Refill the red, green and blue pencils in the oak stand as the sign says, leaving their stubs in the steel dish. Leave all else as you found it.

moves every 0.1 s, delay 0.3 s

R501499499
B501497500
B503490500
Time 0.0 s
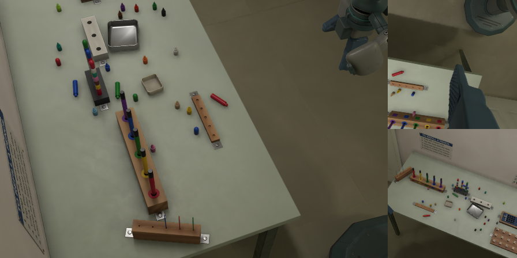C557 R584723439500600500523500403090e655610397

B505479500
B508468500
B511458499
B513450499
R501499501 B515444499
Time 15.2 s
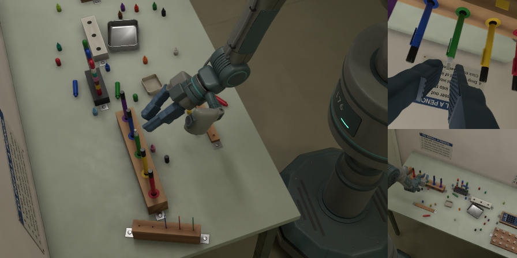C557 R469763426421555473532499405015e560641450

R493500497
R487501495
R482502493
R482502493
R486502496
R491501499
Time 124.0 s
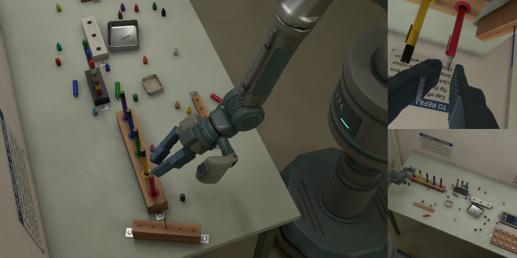C557 R477764396422556472532498405017e565641430

R515546494
R511544496501500500500
R507537498
R503526500
R502517501
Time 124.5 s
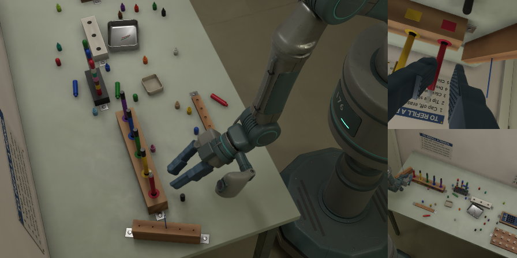C557 R486780394421555472532499405022e559652423

R501508501
R501502501
hold
hold
R500503501
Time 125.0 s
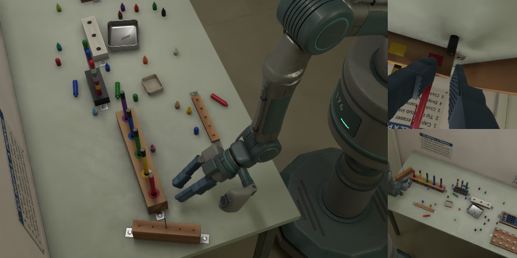C557 R487794393422556473532500405022e554664419

R500507502
R501511502
R501512502
R501509501
R500506502
R500502503
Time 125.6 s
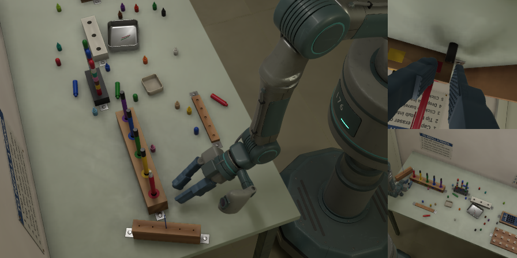C557 R487797394422556473532500405022e553667418

R500500503
hold
hold
R501499501500500500478
hold
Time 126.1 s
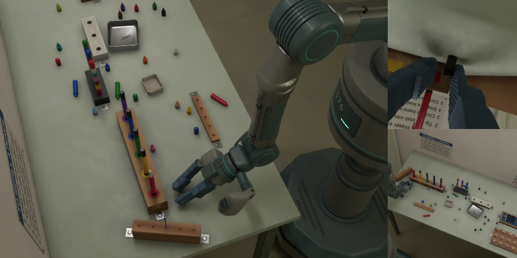C557 R487800395422556473532500405022e551670418

hold
hold
R500498501
hold
hold
hold
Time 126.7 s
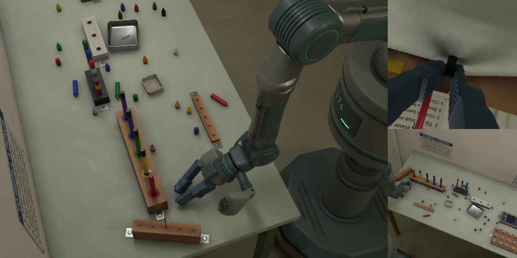C557 R487800395422556473532500405012e551670418

R501495501
R501490501
R501484501500500501500
R500478500
R499469500499500502500
R498460501
R497453501499501502500
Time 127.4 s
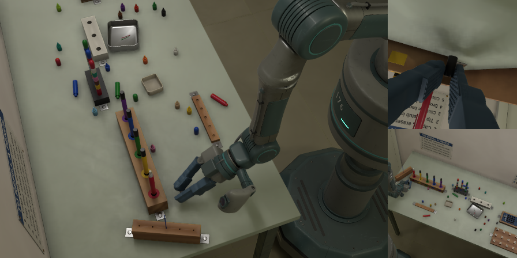C557 R487796395421555473533500405012e552667419

R494450500499501503500
R490450499499500503500
R485452500499500503500
R481459500499500503500
R478468500
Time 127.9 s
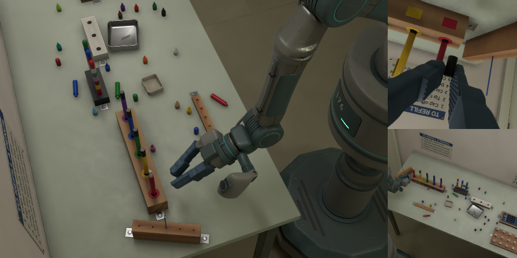C557 R485774394419552473532500405012e560651423

R476480500499500502500
R476489500
R482497500
R489498500
hold
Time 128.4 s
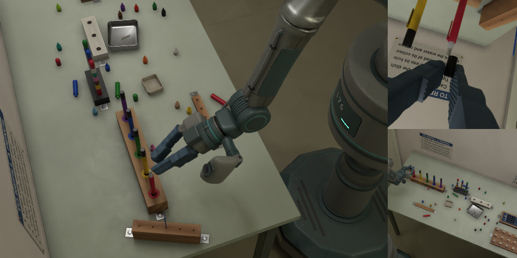C557 R474758394417549472532500405012e566641430

R500498500
hold
hold
R500503501
R501506501501499500500
R502507502501499501500
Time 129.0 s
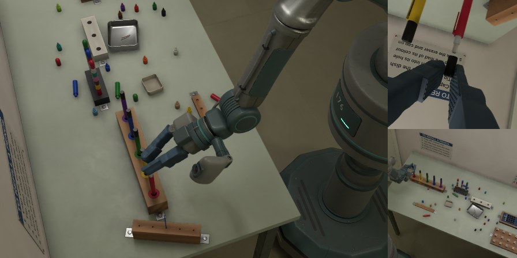C557 R469758394417548472532500405012e564642430

R503505502
R504504502499500502500
R503503501
R503503501499500503500
R502502501499500504500
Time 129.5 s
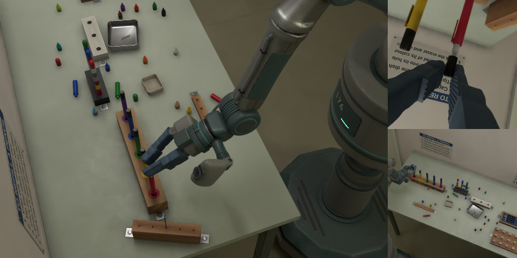C557 R470761394417548472533501405012e563644430

R502501501498500504500
R501500501498500503500
R499501501500500499500
R498502500503500494500
R497503500504500489500
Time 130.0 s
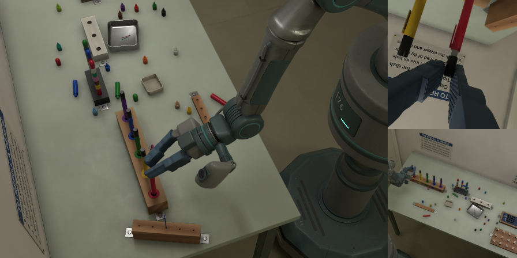C557 R470763394414543471533501406012e561647428

R497502499504500488500
R498501500503500492500
hold
R501499501500500499500
hold
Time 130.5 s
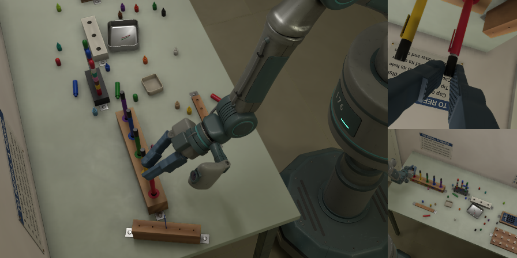C557 R469765394421555473533500405012e562645429

hold
hold
R501501501
R501503501
R501504500
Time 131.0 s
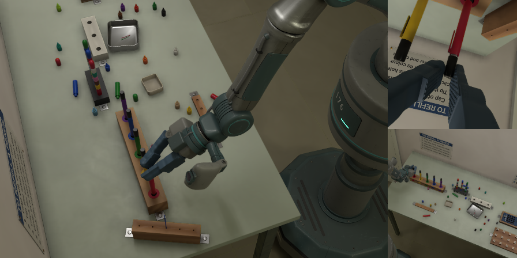C557 R469765394422556473533500405012e562645430

R501506500
hold
hold
R501502501
R501500501
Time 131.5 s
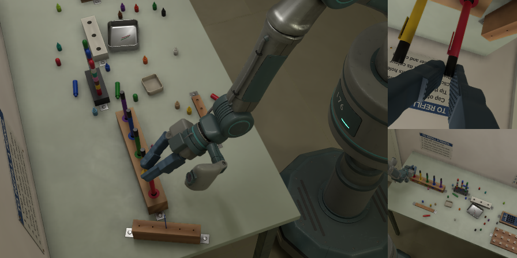C557 R469766394421556473533500405012e562646429

R501499501
hold
hold
R501499501500500500510
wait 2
R501498501
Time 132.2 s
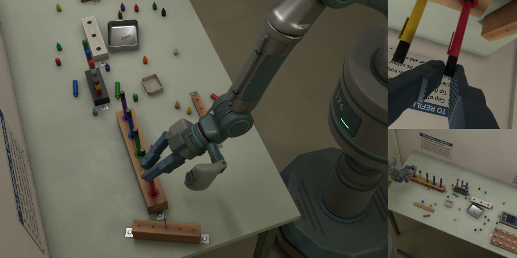C557 R469766394422556473533500405012e562645429

R502498500
R502498499
R505497499
R509496501
R515495504
R520495507
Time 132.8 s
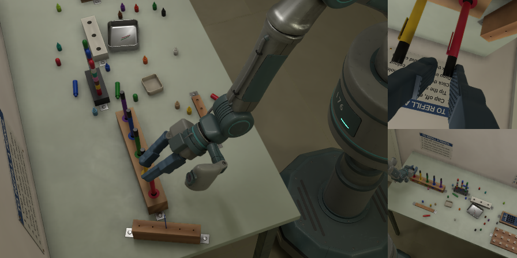C557 R469766393422556473533500405022e562645429

R520495512
R515496517
R506497527
R499498539
R494498548
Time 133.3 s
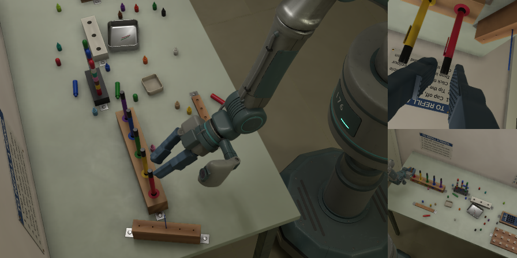C557 R477764396422556473533500405022e565642430

R490498552
R487499553
R484499553
R481499548
R479499540
